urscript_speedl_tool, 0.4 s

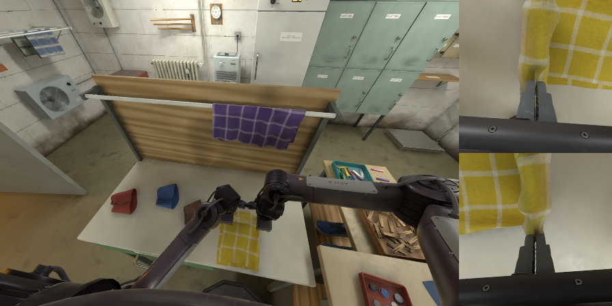R 127 634 256, 3 98 21, 15 -21 97, 2. L -2 636 279, 3 98 21, -16 21 -97, 2. Base. Head 9 45. Camera 1550, 0 71 71, 100 0 0

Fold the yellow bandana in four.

speedl(in_tool([0.003, -0.069, 0.011, -0.15, 0.00, -0.03]), a=5) # right
rq_move(248) # right
speedl(in_tool([0.002, 0.072, 0.008, 0.14, 0.00, -0.02]), a=5) # left
rq_move(248) # left
set_base([0.000, 0.000, 0.000])
set_head([0.00, 0.00])
